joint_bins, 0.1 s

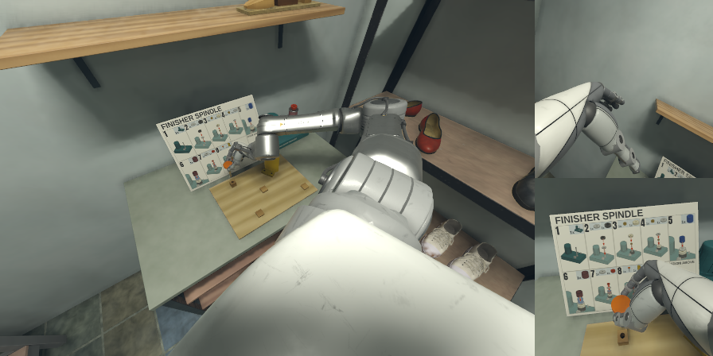R joints 5 78 -23 115 -149 40 -73, 551 -393 120, 40 47 -79, 77 -64 0, 20, tips 14 25 134, 17 74 135, 7 47 70, -11 45 62. L joints 57 50 0 141 -128 96 -72, 505 107 561, 48 -77 -43, -88 -42 -22, 104, tips 9 10 133, 25 -112 135, 6 -113 135, -11 -113 131. Torso joints 825. Base. Head -53 50. Camera 101 -62 679, 38 -51 -77, -80 -60 0

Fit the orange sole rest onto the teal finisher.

120 134 135 126 128 126 136 11 128 128 128 128 128 128 128 128 128 128 128 128 128 128 128 128 128 128 128 255 128 128 128 128 128 128 128 128 128 128 128 128 128 128 128 128 128 128
